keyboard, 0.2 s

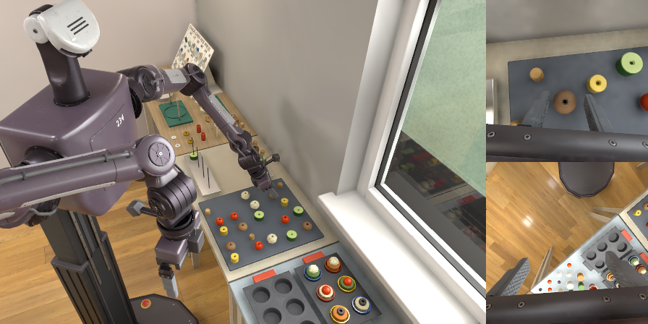R -122 688 477, 0 100 0, 27 0 96, 110. L 123 1119 1137, 49 87 9, 19 -1 -98, 50. Base. Camera 1166, 0 65 76, 100 0 0

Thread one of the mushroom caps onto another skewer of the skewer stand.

L> f10 x3
